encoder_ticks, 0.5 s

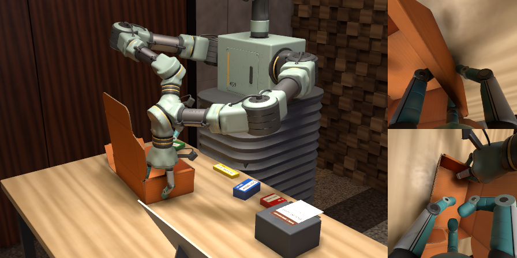R joints 105 23 -108 129 -137 65 -62, 438 29 136, 35 42 -84, 91 -35 21, 10, tips 0 0 147, 17 9 108, -16 10 109. L joints 83 29 -93 94 111 -97 5, 532 126 28, 5 -3 -100, -2 100 -3, 18, tips 0 16 146, 14 -8 146, -16 -11 146. Torso joints 297. Base. Camera 1166 1147 657, -56 -76 -34, -80 60 -1
3240,2312,814,3511,490,2783,1341,10,0,0,147,17,9,108,-16,10,109,2992,2382,989,3112,3310,944,2109,18,0,16,146,14,-8,146,-16,-11,146,297,0,0,2048

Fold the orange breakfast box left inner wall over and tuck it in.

3149,2249,923,3498,405,2992,1811,9,0,0,147,17,10,109,-16,10,109,2995,2382,985,3112,3310,946,2135,17,1,16,146,13,-8,146,-17,-9,146,296,0,0,2048
